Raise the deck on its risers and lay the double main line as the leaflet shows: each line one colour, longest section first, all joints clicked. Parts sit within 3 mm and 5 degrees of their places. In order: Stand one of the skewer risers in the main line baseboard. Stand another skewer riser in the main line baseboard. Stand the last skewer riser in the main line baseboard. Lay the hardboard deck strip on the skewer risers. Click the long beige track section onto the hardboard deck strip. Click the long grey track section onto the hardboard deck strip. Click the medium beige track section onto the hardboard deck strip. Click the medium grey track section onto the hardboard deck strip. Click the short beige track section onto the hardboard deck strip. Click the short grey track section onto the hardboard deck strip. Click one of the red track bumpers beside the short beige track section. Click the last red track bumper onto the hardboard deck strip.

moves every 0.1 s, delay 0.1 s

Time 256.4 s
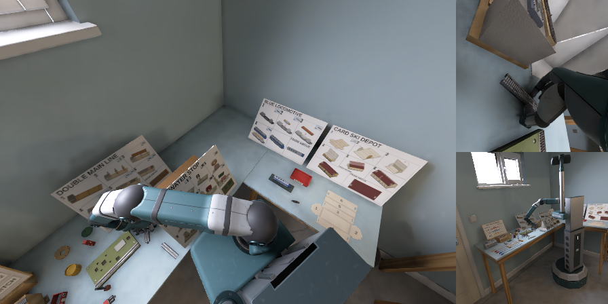C551 R399714294507596471597500524012t517523606i519557607m507544568e435605290

R500492500
R500490500t500503499i501497498
R499489500498497500500t500502500i501496498
R498488499495494501500
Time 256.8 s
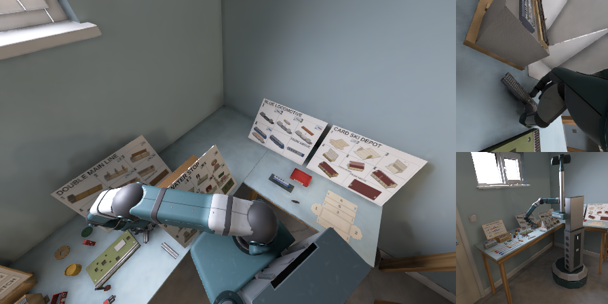C551 R399711294507595471597500525011t517524606i519557608m507544568e435602290

R496485499493492501500
R493480499491490501500
R490473499489488502500
R487468500488486503500
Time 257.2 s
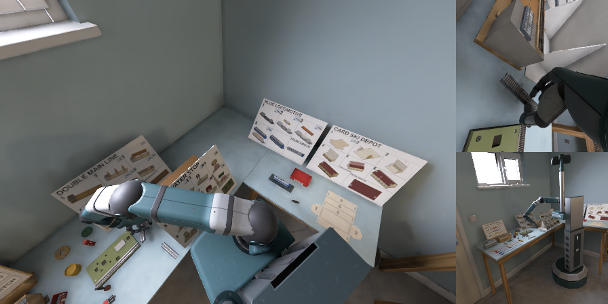C551 R397704293510592462593505537011t517524607i519557608m507544567e436599290

R485464502488486503500
R484464504488486503500
R484465505488486504500
R486467506488486504500
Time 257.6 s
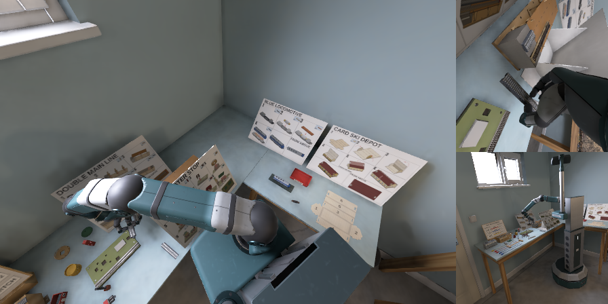C551 R390688293515584448583518553011t517524607i519557608m507544567e437593291

R488469508488486503500
R489471509488486503500
R490474509488486503500
R492475509488486504500
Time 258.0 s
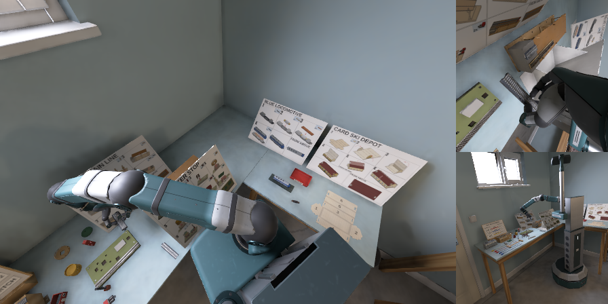C551 R385675296522575438569533565011t517524607i519557608m507544567e438591293

R494477509488486504500
R495478510488486503500
R497480510488485503500
R498482510488485503500
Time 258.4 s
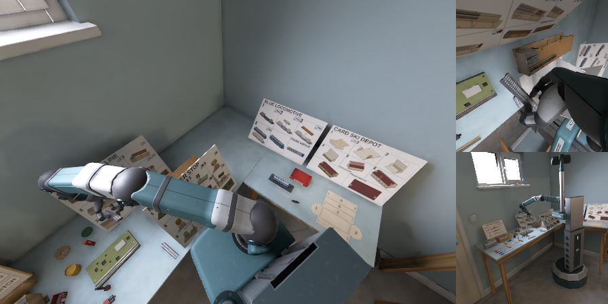C551 R383665300533565431553548570011t517524607i519557608m507544567e439592296

R500483510488486503500
R501485510488486503500
R502485509488486503500
R504487509488486503500
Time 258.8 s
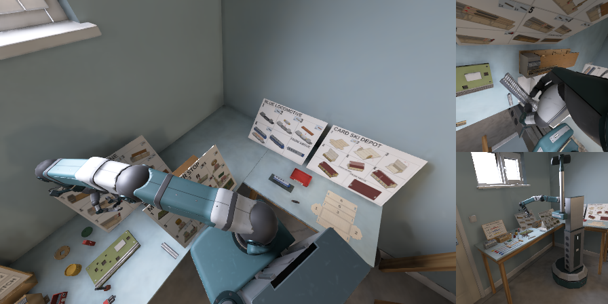C551 R383657304545555429534562570011t517524607i519557608m507544567e439594299

R505488509488486503500
R506488509488485503500
R507490508488485503500
R508491508489486503500
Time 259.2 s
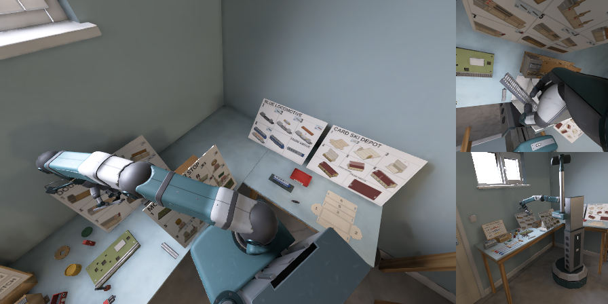C551 R386651307558545432516575564011t517524607i519557608m507544567e440594301

R509492508489486503500
R510492508489485503500
R511494507488485503500
R511494506489485503500
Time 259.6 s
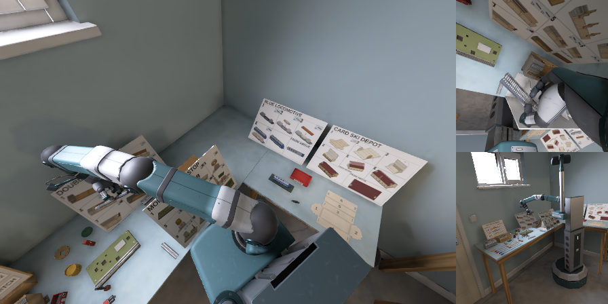C551 R391648311572536440498587550011t517524607i519557608m507544567e442589304

R512495506489485503500
R513496506489485504500
R513497505489485504500
R514498504489485503500
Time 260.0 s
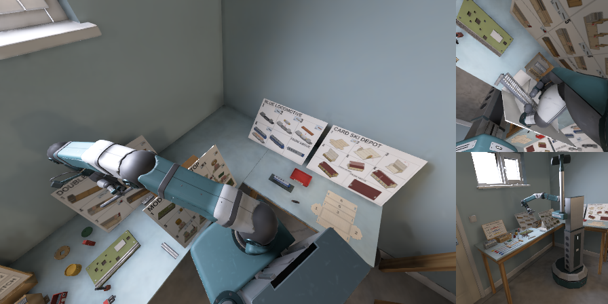C551 R396646314581532450485593535011t517524607i519557608m507544567e443585305

R514498503489486503500
R514498504489485504500
R514499503489485504500
R513500503490486504500
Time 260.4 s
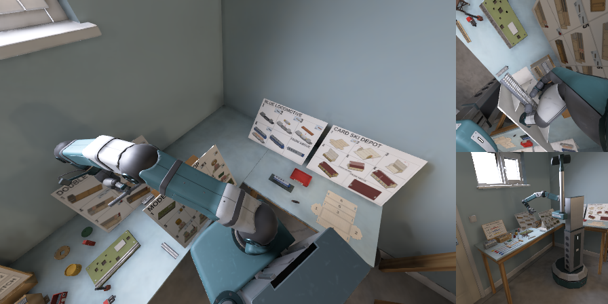C551 R403645316589529464475596515011t517524607i519557608m507544567e446579305

R508500502494492502500
hold
hold
R500500500500500500500
R501500500499499500500
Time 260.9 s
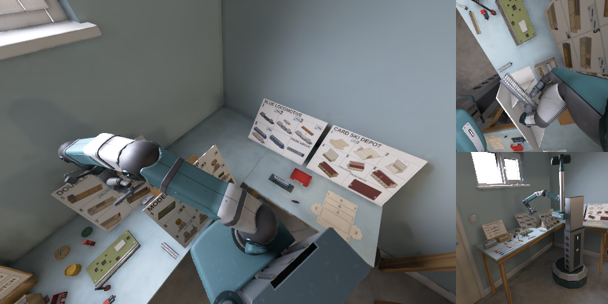C551 R405645317591529471471596505011t517524607i519557608m506544567e448576305

R506501501496494502500
R511501501492488503500
R514501501490485504500
R513501502489485504500
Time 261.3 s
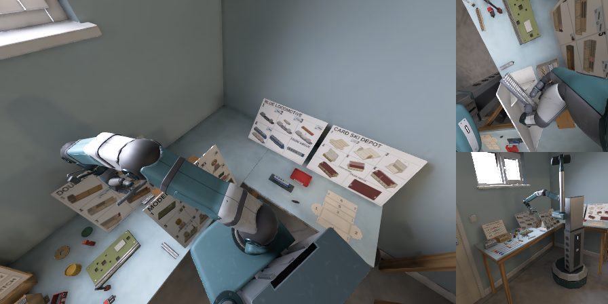C551 R408646317593530477469595497011t517524607i519557608m507544567e449574305

R512502502489485504500
R512503502489485504500
R511502501490485504500
R510502501490485504500
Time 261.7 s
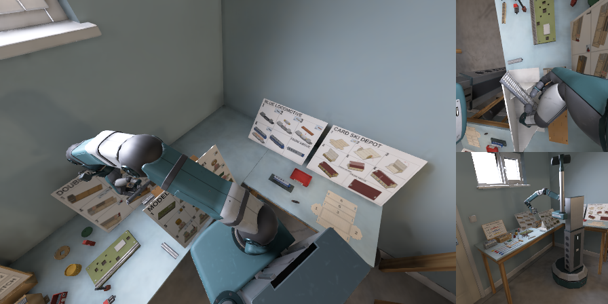C551 R414647319594534496466590472011t517524607i519557608m507544567e452569304

R509503502490484504500
R508503502490484504500
R507502502490485504500
R506502502490485504500
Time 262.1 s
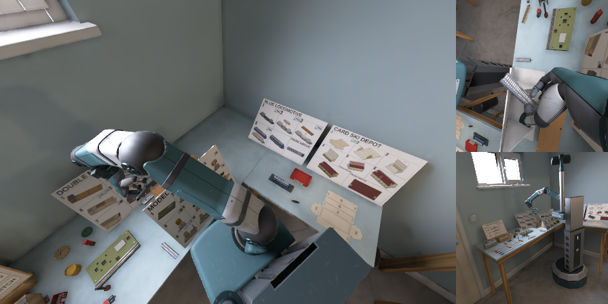C551 R417648320591540511470582451011t517524607i519557608m506544567e453567303

R505502503490485504500
R503502504490485504500
R502502504490485504500
R501502505490484504500
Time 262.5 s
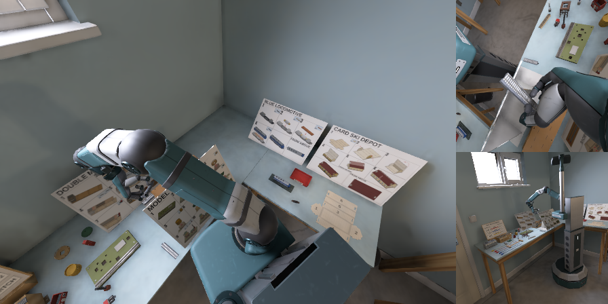C551 R419649322585547523477573436011t517524607i519557608m507544567e454565303

R499502505490484504500
R498502506490485504500
R496501507490485504500
R495501508490485504500
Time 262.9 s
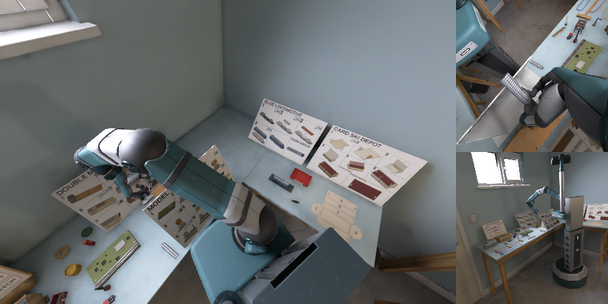C551 R418651325575557534489561422011t517524607i519557608m507544567e454565303

R493501509490485504500
R491501510490485504500
R489500512489485504500
R488500513489485504500
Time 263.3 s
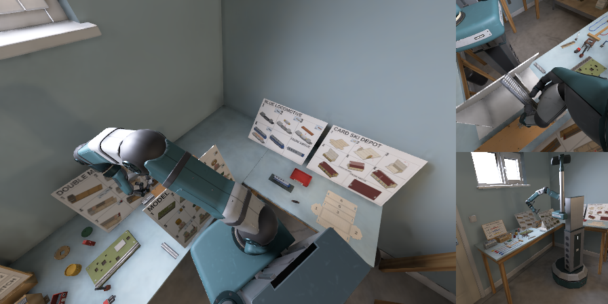C551 R415651329563567540504548413011t517524607i519557608m507544567e453567305

R486501514489485504500
R484501515490485504500
R482502517490485505500
R481504519490485505500
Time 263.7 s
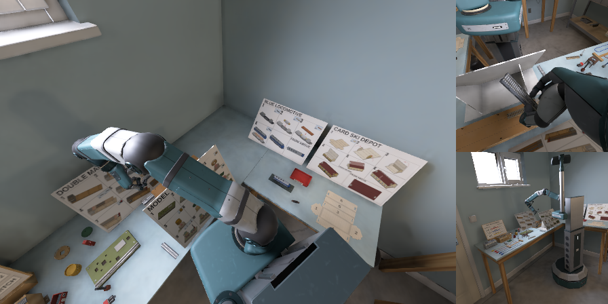C551 R409652335549577541522535409011t517524607i519557608m507544567e451573308

R480507521489485505500
R480511521489485505500t499502499i501495497m500500499
R485519518490485505500i501494496m500501498
R494527514490486505500t499503498
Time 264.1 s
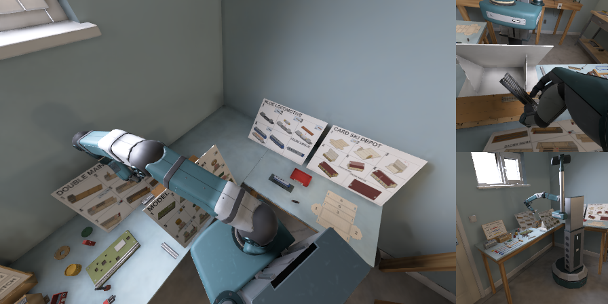C551 R400655344534586537540522411011t517524607i519557608m507544567e446586313

R508533506490485505500m500501498
R519536499490485505500t499502498i500496498m500500499
R525531495491487505500
R525523495492488504500i501495497
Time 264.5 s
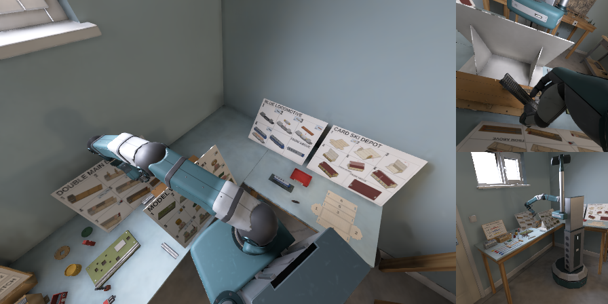C551 R402669348521593529557512419011t517524608i518557608m507545565e447589316

R521516496493490504500t499503498i501494496
R516511497494492503500i501493496m500500499
R512507498496494502500t499504498
R509505499497496502500m500500498
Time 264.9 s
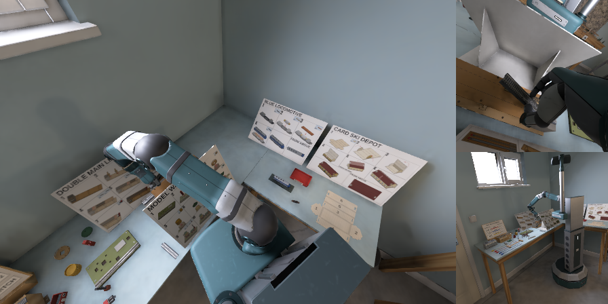C551 R410677345511597521568508427011t517524607i518557608m507545565e450581316

R505503500t499502499i501495498m500500499
Rt499501498i501496498m500500501
Rm500500502
Rm500500503
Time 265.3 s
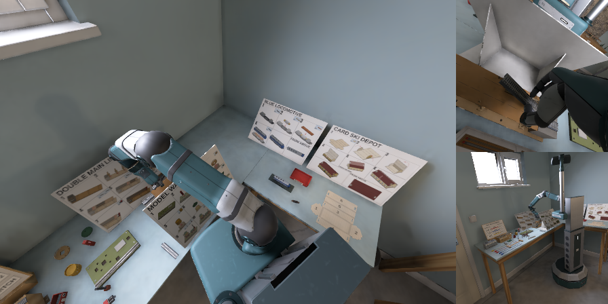C551 R412679345509598519571507430011t517524607i519557608m507545564e451579316

hold
R500502500498498500500
R500506501496496500500
R501509501496495500500
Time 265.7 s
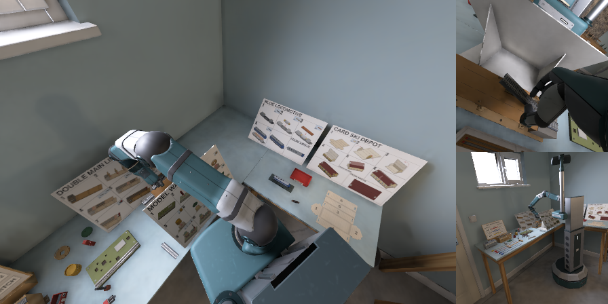C551 R412680345509598517572506431011t517524607i519557608m507545566e451581317

R501510501496496500500
R501513501496496500500
R500516501496496500500
R500517500497496501500
